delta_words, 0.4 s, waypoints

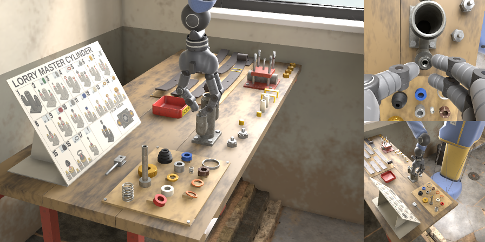R 64 499 1208, 9 99 9, 92 -4 -39, 14, tips 0 -19 176, 15 19 178, -15 16 178. Base. Camera 629, 1 41 91, 100 -2 0

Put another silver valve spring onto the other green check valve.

R left 7 down 2 near 24 cw 10 tipleft 2 open 8t500496501i500503500m500505501 B500500500
